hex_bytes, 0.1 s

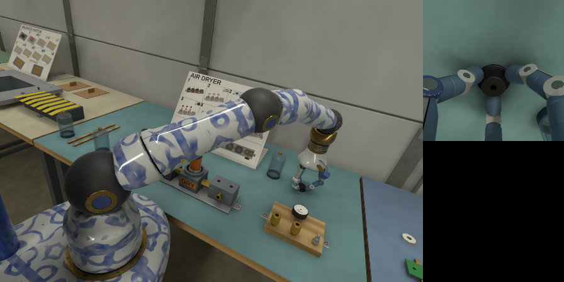R 388 494 646, 0 100 1, -88 0 48, 28, tips 0 -21 147, 20 12 147, -20 11 147. Base. Camera 510, 6 48 87, 99 -13 0

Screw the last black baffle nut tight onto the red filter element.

800800800800800800F068008327F97CE7E27F282A7E77EB800800800
